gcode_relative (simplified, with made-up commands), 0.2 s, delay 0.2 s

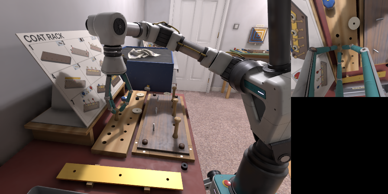R 660 -9 67, 0 0 -100, -67 74 0, 18, tips 0 -15 199, 14 8 200, -13 7 200. Base. Camera 551 505 362, 0 -91 -42, -100 -1 3

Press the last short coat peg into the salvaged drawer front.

G91 G1 X-12.0 Y2.0 Z16.1 A0.0 B0.0 C0.0 S0.9
M100 (thumb) 0.0 0.9 -0.3
M100 (index) -1.2 -0.6 -0.8
